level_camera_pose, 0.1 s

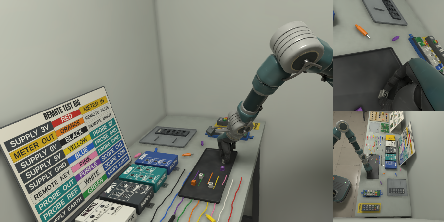R 181 538 947, 0 100 0, -21 0 98, 3, tips 15 34 124, 16 59 125, 6 43 72, -9 40 64, -21 40 57. Base. Camera 561, -3 32 95, 100 10 0
R545635487500600500479500598003t500500500i500500500m500500500r500500500l500500500 B500500500

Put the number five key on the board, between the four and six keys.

R545632487499600500480500598000t501511496i501489496m500500497r500500497l501500498
